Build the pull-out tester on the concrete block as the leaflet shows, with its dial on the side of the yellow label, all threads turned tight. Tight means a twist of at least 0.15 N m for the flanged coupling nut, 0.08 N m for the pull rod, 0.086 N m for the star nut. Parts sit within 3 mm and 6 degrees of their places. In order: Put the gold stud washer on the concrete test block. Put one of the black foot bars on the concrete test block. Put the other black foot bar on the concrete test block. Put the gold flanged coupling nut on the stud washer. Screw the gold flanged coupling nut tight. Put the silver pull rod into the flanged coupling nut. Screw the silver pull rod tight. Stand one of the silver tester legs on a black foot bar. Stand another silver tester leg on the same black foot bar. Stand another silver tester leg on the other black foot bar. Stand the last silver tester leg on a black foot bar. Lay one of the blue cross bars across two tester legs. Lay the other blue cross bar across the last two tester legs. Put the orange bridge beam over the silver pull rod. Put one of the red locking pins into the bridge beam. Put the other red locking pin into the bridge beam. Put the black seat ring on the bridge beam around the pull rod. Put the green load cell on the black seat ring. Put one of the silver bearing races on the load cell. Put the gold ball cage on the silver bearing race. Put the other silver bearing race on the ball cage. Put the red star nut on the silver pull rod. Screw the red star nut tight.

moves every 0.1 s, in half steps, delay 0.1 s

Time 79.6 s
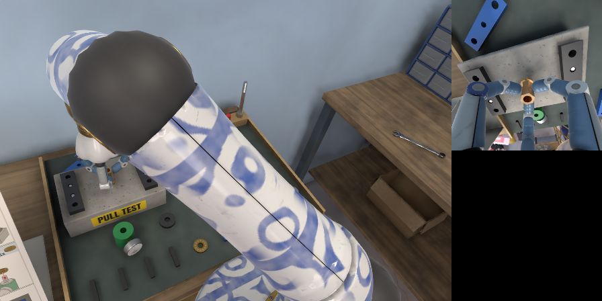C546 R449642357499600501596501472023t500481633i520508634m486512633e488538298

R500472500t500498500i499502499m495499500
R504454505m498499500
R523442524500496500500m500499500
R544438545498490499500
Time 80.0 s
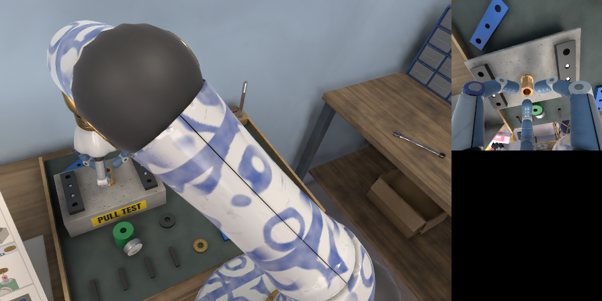C546 R450637358499600501596501472029t500478633i520511633m481512633e490535298

R559446563498484499500
R568458570500478500500
R571466574500476500500
R573472575500476500500
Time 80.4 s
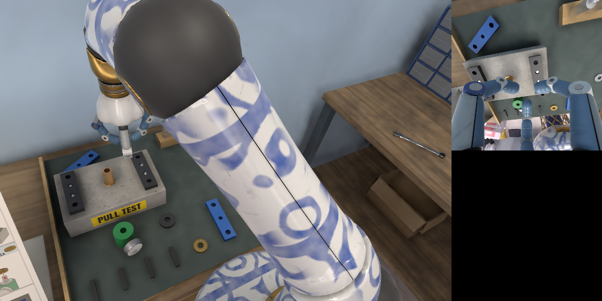C546 R461626370499600500599501483028t500478633i520511633m481511633e497531303

R573478575500474500500
R574480576500474500500
R574484576500474500500
R573486578500476500500
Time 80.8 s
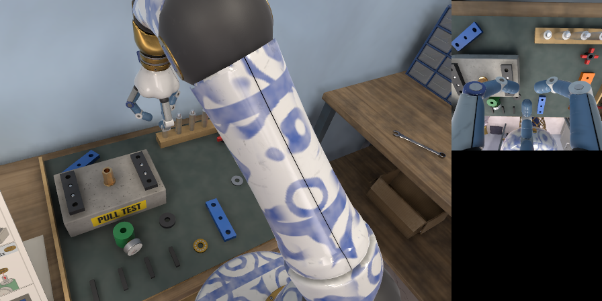C546 R479620388499600500600501504028t500478633i520511633m481511632e505531317

R573488578500476500500
R574490576501474498500
R576492577501474498500
R576494577500476500500
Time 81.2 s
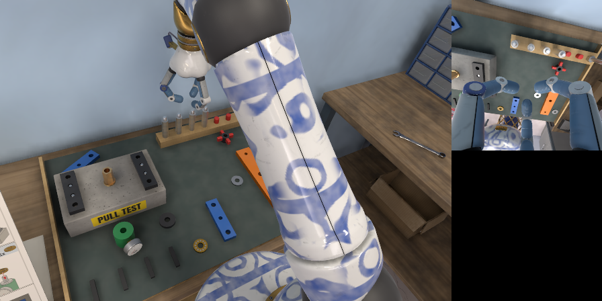C546 R495617404500600500597500523028t500478633i520511633m481511632e511535329

R575496579502476501500
R573498578502476501500
R573500578502476501500
R574504576502478501500
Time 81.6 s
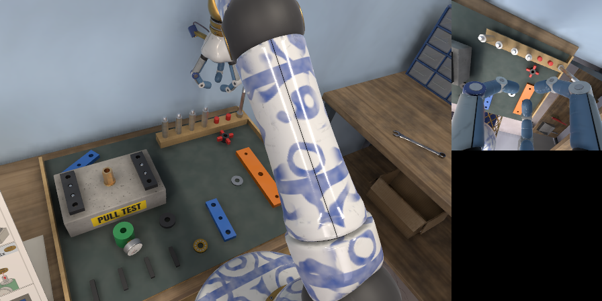C546 R510617421500600499592500540028t500478633i520511633m481511632e520544343

R568506570500482500500
R559508563500486500500
R544510548502492501500
R532510534
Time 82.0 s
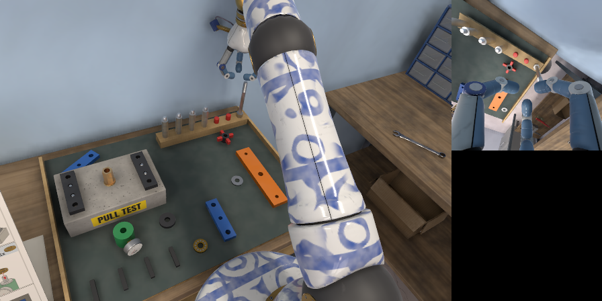C546 R524618435500600499586501552028t500478633i520511633m481511632e531559356

R515504518
R505502507
hold
hold
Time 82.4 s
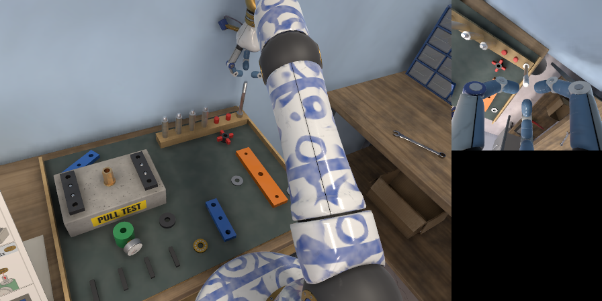C546 R527619439499600502584499554028t500478633i520511633m481511632e532561357

R502526492494508499500i499500500
R505554487491512500500t500502498i496498498m503498498
R502576488491512500500t500500499i499500500m500499500
R499576493496510500500t500502499i497499499m502498499
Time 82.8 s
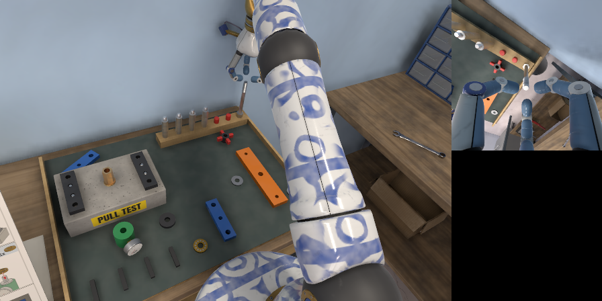C546 R528626438500600499587501550025t500479632i518510632m482511632e531562357

R499568497t500500501i501501501m500500501
R499558497
R499542497m499501501
R501526498
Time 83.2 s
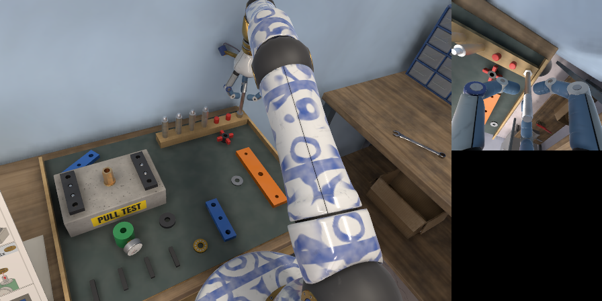C546 R528640437499600498588501547025t500479632i518510632m482510632e530565358

R501512498
hold
hold
hold
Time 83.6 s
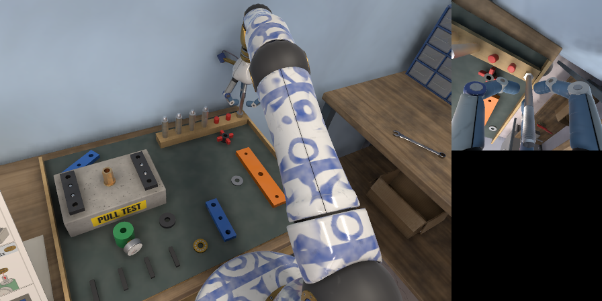C546 R528643437500600498588501547026t500479632i518511633m482511633e529566358

Rt500503500i498499500m502499500
R500500500t500505500i496497500m504498500
hold
Rt500504500i496497500m504497500
Rt500503500i495498500m504497500
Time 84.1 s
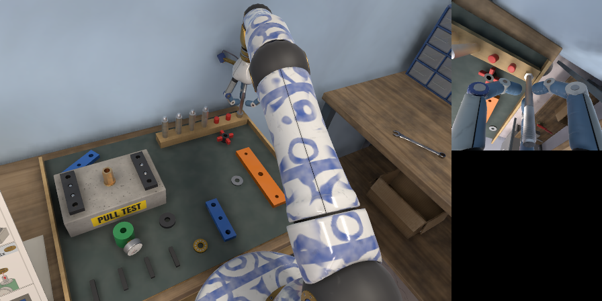C546 R528643437500600498588501547018t500484632i515508633m485509633e529566358

Rt500504500i495498500m504497500
Rt500504500i495498500m505498500
Rt500504500i495497500m505498500
Rt500501499i498498498m503499498
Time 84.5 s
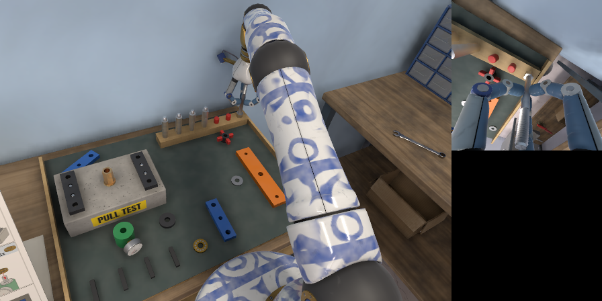C546 R528643437500600498588501547009t500488633i511507633m489506633e529566358

Rt500504496i493495493m507496494
Rt500507494i489493490m511494490
Rt500508494i488493490m512493490
hold
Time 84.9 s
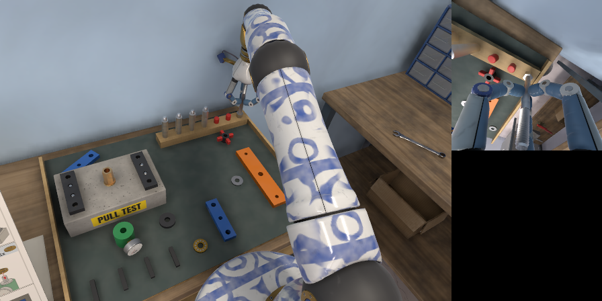C546 R528643437500600498588501547006t500488632i510505632m490505632e529566358

Rm511494492
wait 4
R500496500
hold
Rt500505497i491496494m507496495
R499498497
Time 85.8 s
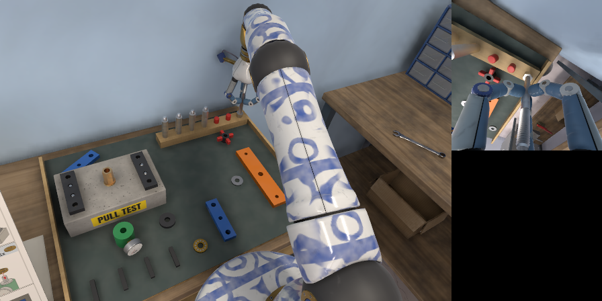C546 R528643437500600498588501547006t500488632i510505632m490505632e529566358

hold
R500494500
R500474500
R497452496500498500500
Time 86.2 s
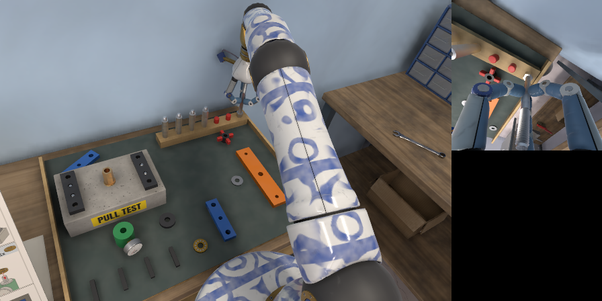C546 R528641437500600498588501547007t500488632i510506632m490505632e530565358

R481440480500484500500e482460479
R464438462500466500500i491495493m508495494e468440466
R455446454499446502500t500506496i490494492m509495493e470436460
R456458455499432502500t500507495i489494491m510494492
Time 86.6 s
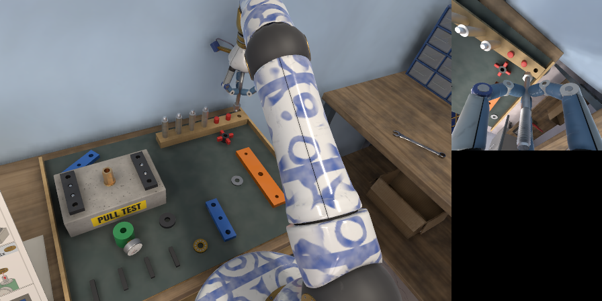C546 R523630432500600499579501561006t500488632i510506632m490505632e526557353

R458470456499426502500t500508495i488493491m511494492
R456476455499426502500
R458478456499426502500
R458478456500426500500
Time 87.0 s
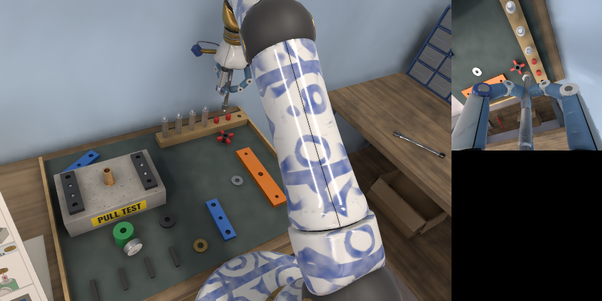C546 R513623421500600499529501596006t500489632i510506632m490505632e522543343

R458480456500426500500
R457482458499428502500
R459484459497428501500
R457486458497426501500
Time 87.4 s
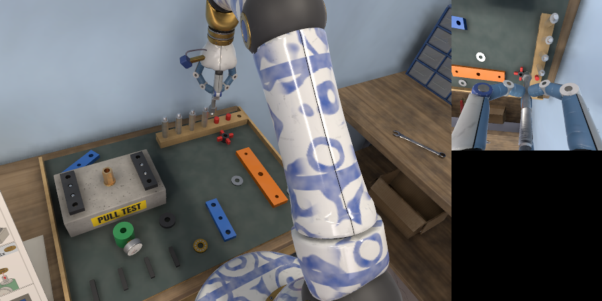C546 R504620412500600499476501597006t500489632i510506632m490505632e521536336

R458488456499426502500
R460488457499428502500
R460488457499428502500
R457490458499426502500
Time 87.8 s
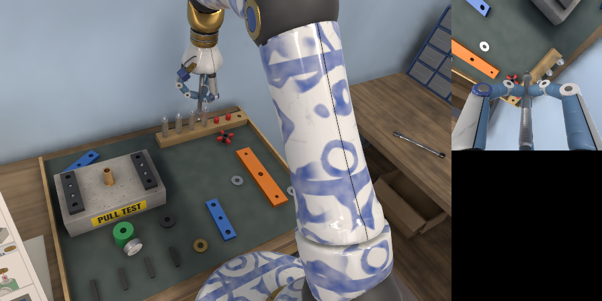C546 R495617403500600499429501570006t500489632i510506632m490505632e522530331

R458490456499426502500
R458490456499428502500
R458492456500428500500
R457492458500426500500
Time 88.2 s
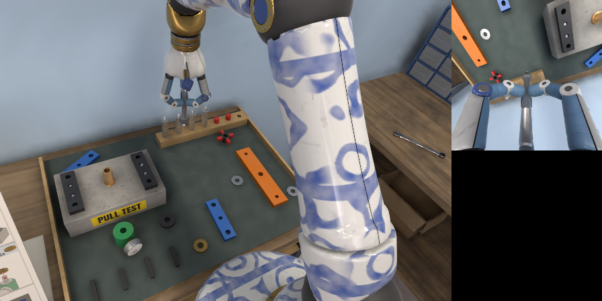C546 R487616395500600499405500530006t500489632i509506632m490505632e522528327

R457492458499426502500
R458492456499428502500
R458494456499428502500
R456496455497426501500
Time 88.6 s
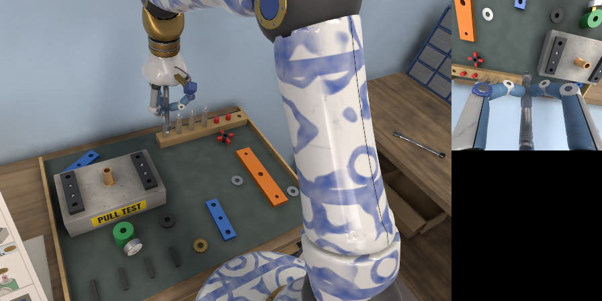C546 R477615384500600500405500469006t500489632i509506632m490505632e523525323

R456496455499426502500
R456496455499428502500
R456496455500428500500
R455498454500428500500
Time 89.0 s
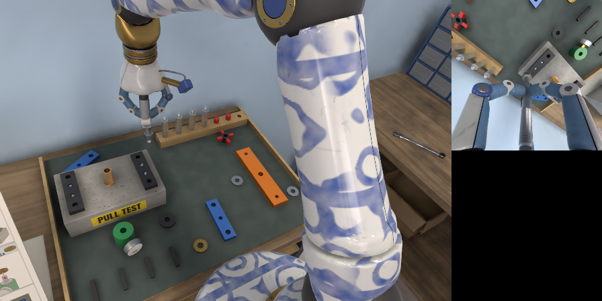C546 R469614376500600499429499429006t500489632i509506632m490505632e522524322

R454500451499426502500
R454500451499428502500
R452502450499434502500
R452504450500444500500e481504489
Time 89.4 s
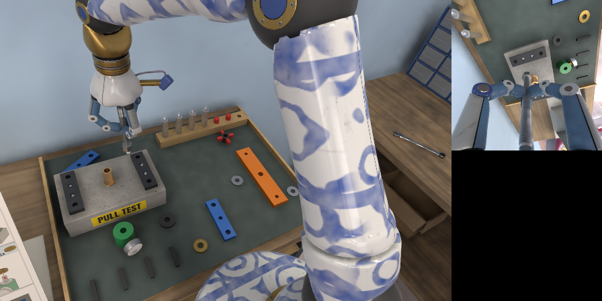C546 R457614364500600499481499402006t500489632i509506632m490505632e520524320

R460506457500466500500
R468506466
R482504483499498502500
hold
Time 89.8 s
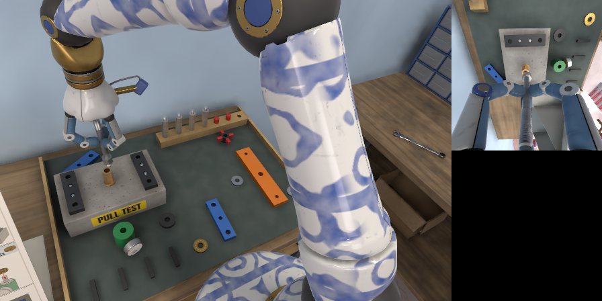C546 R450616357500600499497499400006t500489632i509506632m490505632e516525319

Ri488493490
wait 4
R502500501
hold
hold
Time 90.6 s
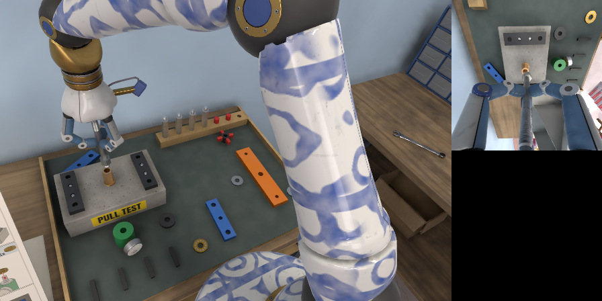C546 R451616357500600499497499400006t500489632i509506632m490505632e516525319

hold
R498502499
R497506501
R496508503
R496508503
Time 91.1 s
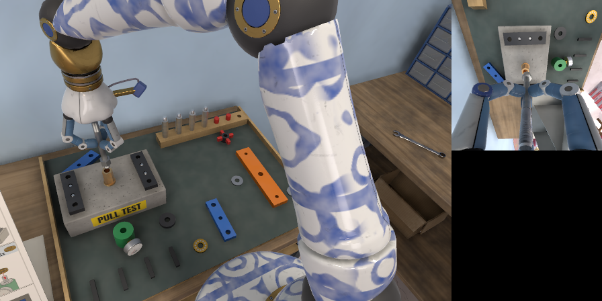C546 R450617357500600499497499400006t500489632i509506632m490505632e516525319

R496508503
R497510501
R499510502
R500510500
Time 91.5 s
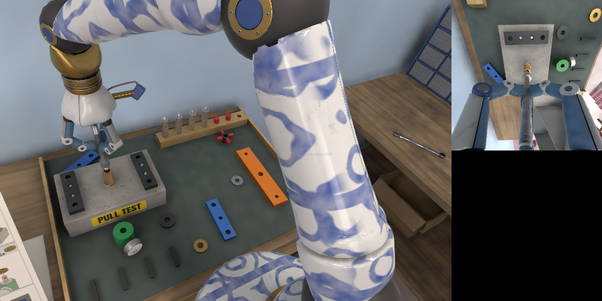C546 R449619358500600499497499400006t500489632i509506632m490505632e515527320

R500510500
R501510498
R503508499
R503508499
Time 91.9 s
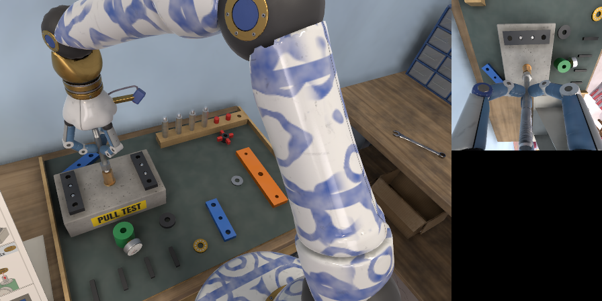C546 R450622357500600499497499400006t500489631i510506633m491505632e514527321

R500500500t500507496i487493489
R500498500
hold
hold
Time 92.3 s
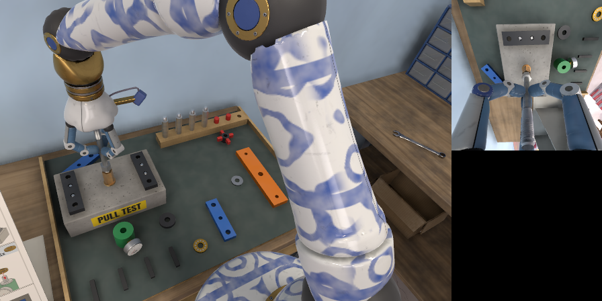C546 R450622357500600499497499400006t500489632i510506632m490505632e515527321

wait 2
R500500500501520498500
R500500500501542498500
R500500500501572498500
R500500500500598500500
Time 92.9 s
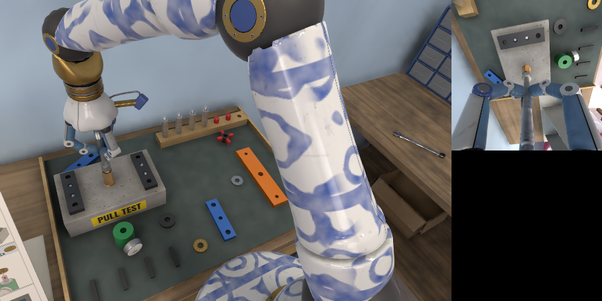C546 R450622357500600500476500403006t500489632i510506632m490505632e514527320

R500500500500610500500
R500500500501612498500
R500500500501614498500
R500500500501614498500
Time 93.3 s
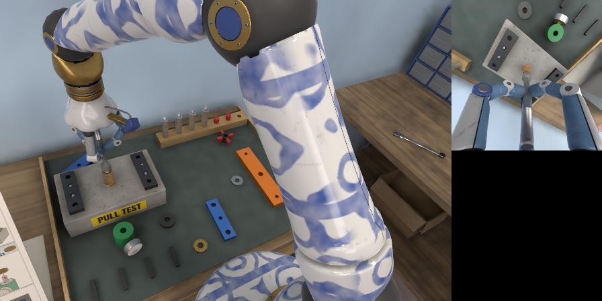C546 R450622357500600500408500460006t500489632i510505632m491505632e510526315

R500500500501612498500
R500500500500612500500
R500500500500612500500
R500500500501612498500
